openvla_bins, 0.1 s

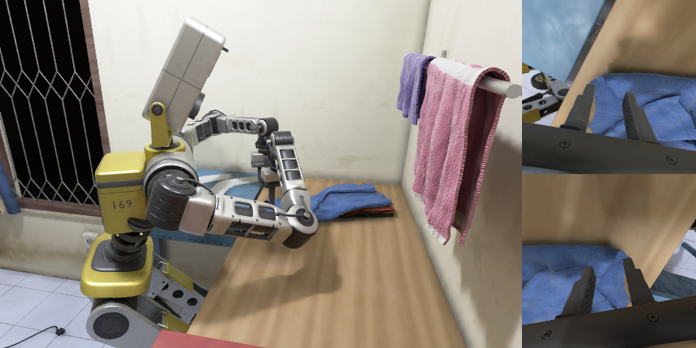R 57 93 1131, -2 90 44, -95 13 -30, 36. L 22 40 1268, 0 96 28, 99 -3 10, 36. Base. Camera 563, 1 -93 -36

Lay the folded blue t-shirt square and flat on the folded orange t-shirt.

127 129 128 127 128 127 83 128 129 128 128 129 127 83 128 128 128
